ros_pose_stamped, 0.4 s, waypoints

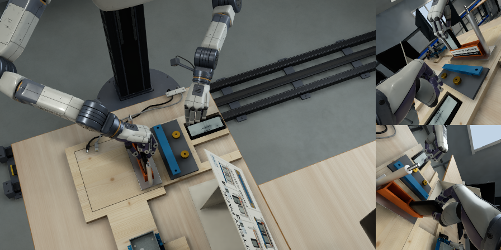R 579 -139 157, 43 2 -90, 1 100 2, 12, tips 16 33 124, 24 60 125, 6 60 125, -10 43 55, -22 42 50. L 488 50 85, 37 -26 -89, -73 51 -45, 0, tips 21 -45 81, 17 -48 125, 6 -43 75, -10 -40 66, -22 -39 60. Camera 1143 -249 1340, -45 20 -87, 37 93 2
right_pose: {position: {x: 0.5786, y: -0.1385, z: 0.1567}, orientation: {x: 0.005, y: 0.975, z: 0.009, w: 0.222}}
right_gripper: {position: 0.0120}
right_thumb: {thumb_x: 0.0157, thumb_y: 0.0328, thumb_z: 0.1238}
right_index: {index_x: 0.0239, index_y: 0.0601, index_z: 0.1253}
right_middle: {middle_x: 0.0064, middle_y: 0.0597, middle_z: 0.1253}
right_ring: {ring_x: -0.0104, ring_y: 0.0434, ring_z: 0.0555}
right_little: {little_x: -0.0221, little_y: 0.0422, little_z: 0.0505}
left_pose: {position: {x: 0.4879, y: 0.0496, z: 0.0850}, orientation: {x: -0.450, y: 0.862, z: -0.207, w: 0.109}}
left_gripper: {position: 0.0000}
left_thumb: {thumb_x: 0.0212, thumb_y: -0.0446, thumb_z: 0.0806}
left_index: {index_x: 0.0171, index_y: -0.0483, index_z: 0.1246}
left_middle: {middle_x: 0.0059, middle_y: -0.0434, middle_z: 0.0746}
left_ring: {ring_x: -0.0102, ring_y: -0.0400, ring_z: 0.0663}
left_little: {little_x: -0.0224, little_y: -0.0385, little_z: 0.0602}

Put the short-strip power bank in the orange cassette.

right_pose: {position: {x: 0.5783, y: -0.1387, z: 0.1571}, orientation: {x: 0.005, y: 0.975, z: 0.009, w: 0.222}}
right_gripper: {position: 0.0198}
right_thumb: {thumb_x: 0.0157, thumb_y: 0.0298, thumb_z: 0.1238}
right_index: {index_x: 0.0237, index_y: 0.0658, index_z: 0.1255}
right_middle: {middle_x: 0.0064, middle_y: 0.0637, middle_z: 0.1252}
right_ring: {ring_x: -0.0104, ring_y: 0.0424, ring_z: 0.0565}
right_little: {little_x: -0.0221, little_y: 0.0422, little_z: 0.0515}
left_pose: {position: {x: 0.4875, y: 0.0496, z: 0.0852}, orientation: {x: -0.450, y: 0.862, z: -0.207, w: 0.109}}
left_thumb: {thumb_x: 0.0212, thumb_y: -0.0445, thumb_z: 0.0806}
left_index: {index_x: 0.0167, index_y: -0.0488, index_z: 0.1249}
left_middle: {middle_x: 0.0058, middle_y: -0.0433, middle_z: 0.0748}
left_ring: {ring_x: -0.0102, ring_y: -0.0400, ring_z: 0.0662}
left_little: {little_x: -0.0224, little_y: -0.0386, little_z: 0.0601}
